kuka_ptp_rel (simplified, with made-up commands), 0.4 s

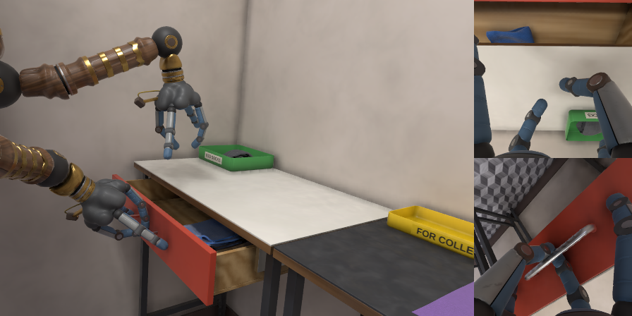R joints -26 -10 -31 81 -61 -55 85, 451 79 713, 79 -1 -61, 61 0 79, 0, tips 0 -10 180, 116 0 177, 2 2 175, -116 -1 177. L joints -24 3 14 112 -3 -101 -37, 600 157 919, 24 -1 -97, -68 71 -18, 37, tips 0 28 179, 143 0 160, 0 -28 179, -146 0 158. Torso joints 522. Base. Camera 95 -779 1096, 59 79 -19, 81 -58 8

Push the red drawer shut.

R: PTP_REL {A1 1.51, A2 4.47, A3 1.81, A4 -3.47, A5 3.09, A6 2.83, A7 -2.92}
L: PTP_REL {A1 -0.02, A2 -0.07, A3 -0.01, A4 0.13, A5 0.00, A6 -0.03, A7 0.03}
L: GRIP(36.1)
